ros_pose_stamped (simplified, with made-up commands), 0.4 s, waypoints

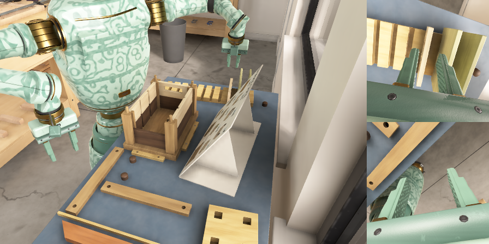R 421 -362 155, 0 -1 -100, -1 -100 1, 56. L 381 452 166, -12 18 -98, 83 56 0, 27. Base. Camera 1066 -485 682, -59 54 -60, 67 74 0
right_pose: {position: {x: 0.4208, y: -0.3619, z: 0.1551}, orientation: {x: 1.000, y: -0.004, z: 0.000, w: 0.003}}
right_gripper: {position: 0.0556}
left_pose: {position: {x: 0.3808, y: 0.4516, z: 0.1660}, orientation: {x: -0.464, y: -0.879, z: -0.049, w: 0.096}}
left_gripper: {position: 0.0273}
base: {forward: 0.0000, left: 0.0000, turn_left: 0.000}

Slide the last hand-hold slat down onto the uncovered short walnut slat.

left_pose: {position: {x: 0.3814, y: 0.4546, z: 0.0707}, orientation: {x: -0.461, y: -0.881, z: -0.050, w: 0.094}}
